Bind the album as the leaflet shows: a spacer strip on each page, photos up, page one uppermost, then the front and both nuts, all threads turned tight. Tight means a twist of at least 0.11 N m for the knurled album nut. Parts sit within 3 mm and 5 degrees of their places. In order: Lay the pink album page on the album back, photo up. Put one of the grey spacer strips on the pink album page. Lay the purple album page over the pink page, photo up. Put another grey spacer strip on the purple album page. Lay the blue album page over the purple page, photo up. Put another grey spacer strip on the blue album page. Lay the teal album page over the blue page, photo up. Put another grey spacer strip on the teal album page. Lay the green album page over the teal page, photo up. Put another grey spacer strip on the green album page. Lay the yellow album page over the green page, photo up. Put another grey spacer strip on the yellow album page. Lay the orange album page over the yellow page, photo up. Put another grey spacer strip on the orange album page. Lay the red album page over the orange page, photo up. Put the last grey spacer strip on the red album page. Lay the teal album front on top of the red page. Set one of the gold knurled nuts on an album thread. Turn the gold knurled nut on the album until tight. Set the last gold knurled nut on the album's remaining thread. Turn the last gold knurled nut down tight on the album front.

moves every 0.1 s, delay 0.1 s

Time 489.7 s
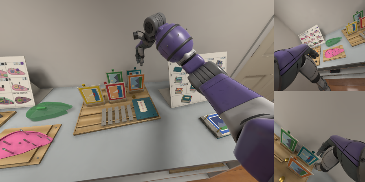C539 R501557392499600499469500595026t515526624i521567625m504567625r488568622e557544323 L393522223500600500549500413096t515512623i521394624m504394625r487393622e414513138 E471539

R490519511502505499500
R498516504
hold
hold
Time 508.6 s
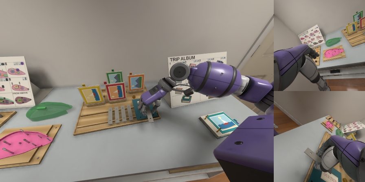C539 R516590322496600499403496475018t516529624i521563625m504562625r487559621e605542295 L393522223500600500549500413096t515512623i521394624m504394625r487393622e414513138 E471539

R567496495e515431460
R567496495e510452461
R568496494
R569497494t499507499m500499500
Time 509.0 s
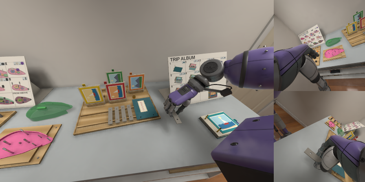C539 R545588319496600499403496475018t516529624i521563625m504562625r487559621e613513278 L393522223500600500549500413096t515512623i521394624m504394625r487393622e414513139 E471539

R566497494
R567498494500499499500
R563503495
R556510495e506511491
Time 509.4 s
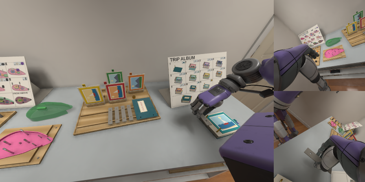C539 R574587317495600500403496475019t515529624i521563625m504562625r487559621e615506265 L393522223500600500549500413096t515512623i521394624m504394625r487393622e414513139 E471539

R534518497
R514522499499499499500
R504516500
hold
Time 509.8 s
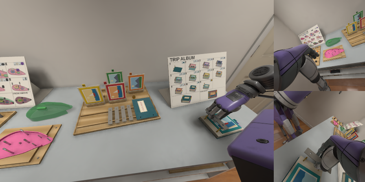C539 R590594315495600500404495474019t515529624i521563625m504562626r487559621e617510263 L393522223500600500549500413096t515512623i521394624m504394625r487393622e414513139 E471539

hold
hold
R500501500501499500500
R500502500502497500500
